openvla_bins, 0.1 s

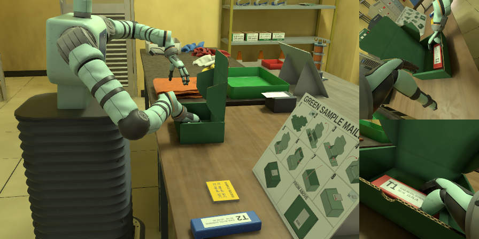R 43 42 1436, -5 66 75, 99 -4 11, 44, tips 13 12 105, 18 68 105, 4 68 105. L -9 -174 1582, 0 93 36, -70 -25 67, 81, tips 12 10 103, 18 -89 104, 4 -89 105. Base. Camera 564, 0 -94 -35

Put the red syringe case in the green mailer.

128 128 128 128 128 128 93 127 115 132 128 137 130 128 133 129 128 128 128 128 128 128 255 128 128 128 128 128 128 128 128 128 128 128 128
